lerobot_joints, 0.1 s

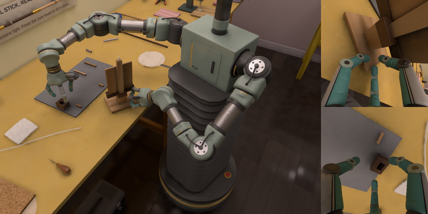R joints 100 50 -109 62 -110 99 145, 575 -466 77, 0 0 -100, 97 24 0, 77, tips 0 -47 147, 40 23 146, -40 23 146. L joints 55 6 -83 118 -159 66 6, 319 -240 39, 8 -82 -57, 5 -57 82, 24, tips 0 20 147, 18 -10 146, -17 -10 146. Torso joints 386. Base. Camera 862 523 921, -48 -51 -71, -72 69 0
{"right_j1.pos": 99.7, "right_j2.pos": 50.5, "right_j3.pos": -108.7, "right_j4.pos": 61.6, "right_j5.pos": -109.9, "right_j6.pos": 99.5, "right_j7.pos": 145.0, "right_grip.pos": 54, "right_thumb_x.pos": 0.0, "right_thumb_y.pos": -46.8, "right_thumb_z.pos": 146.6, "right_index_x.pos": 39.9, "right_index_y.pos": 22.8, "right_index_z.pos": 146.1, "right_middle_x.pos": -39.8, "right_middle_y.pos": 23.1, "right_middle_z.pos": 146.3, "left_j1.pos": 55.2, "left_j2.pos": 5.6, "left_j3.pos": -82.9, "left_j4.pos": 117.9, "left_j5.pos": -158.7, "left_j6.pos": 65.5, "left_j7.pos": 5.5, "left_grip.pos": 17, "left_thumb_x.pos": 0.0, "left_thumb_y.pos": 19.7, "left_thumb_z.pos": 146.7, "left_index_x.pos": 17.7, "left_index_y.pos": -10.1, "left_index_z.pos": 146.4, "left_middle_x.pos": -17.3, "left_middle_y.pos": -10.1, "left_middle_z.pos": 146.4, "t1.pos": 386.3, "forward.pos": 0.0, "left.pos": 0.0, "turn_left.pos": 0.0}

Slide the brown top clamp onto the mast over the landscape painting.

{"right_j1.pos": 95.8, "right_j2.pos": 50.4, "right_j3.pos": -107.6, "right_j4.pos": 61.2, "right_j5.pos": -109.4, "right_j6.pos": 95.8, "right_j7.pos": 146.6, "right_grip.pos": 54, "right_thumb_x.pos": 0.0, "right_thumb_y.pos": -46.2, "right_thumb_z.pos": 146.8, "right_index_x.pos": 40.2, "right_index_y.pos": 23.1, "right_index_z.pos": 146.1, "right_middle_x.pos": -40.2, "right_middle_y.pos": 23.2, "right_middle_z.pos": 146.3, "left_j1.pos": 55.1, "left_j2.pos": 5.6, "left_j3.pos": -83.1, "left_j4.pos": 117.7, "left_j5.pos": -158.6, "left_j6.pos": 65.5, "left_j7.pos": 5.5, "left_grip.pos": 20, "left_thumb_x.pos": 0.0, "left_thumb_y.pos": 19.5, "left_thumb_z.pos": 146.9, "left_index_x.pos": 18.3, "left_index_y.pos": -13.0, "left_index_z.pos": 147.6, "left_middle_x.pos": -18.2, "left_middle_y.pos": -15.0, "left_middle_z.pos": 147.5, "t1.pos": 386.2, "forward.pos": 0.0, "left.pos": 0.0, "turn_left.pos": 0.0}
